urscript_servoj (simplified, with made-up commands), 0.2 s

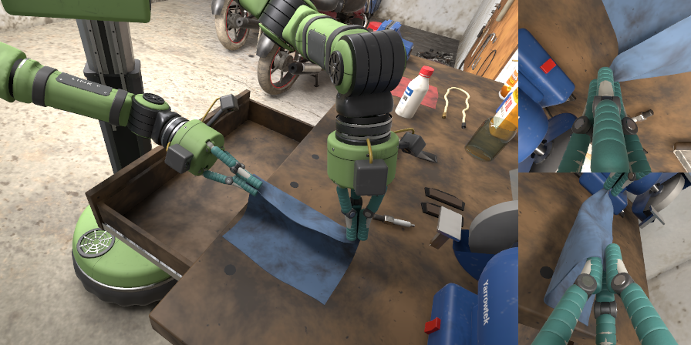R joints 65 -11 -106 67 -29 -39 -145, 545 288 977, 70 70 -14, 29 -10 95, 4. L joints 69 39 -50 55 50 -83 -44, 660 412 985, 32 15 -93, -72 -60 -35, 4. Torso joints 776. Camera 859 169 1315, -69 27 -68, 24 96 13
right: servoj([1.1421, -0.1881, -1.8414, 1.1683, -0.5072, -0.6865, -2.5239])
right: rq_move(246)
left: servoj([1.2013, 0.6784, -0.8721, 0.9525, 0.8685, -1.4455, -0.7699])
left: rq_move(245)
set_torso([0.776])

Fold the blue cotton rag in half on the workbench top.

right: servoj([1.0295, -0.2984, -1.8729, 1.0217, -0.6142, -0.6977, -2.4648])
right: rq_move(255)
left: servoj([1.0754, 0.7866, -0.8504, 1.0587, 0.9045, -1.3839, -0.7662])
left: rq_move(251)
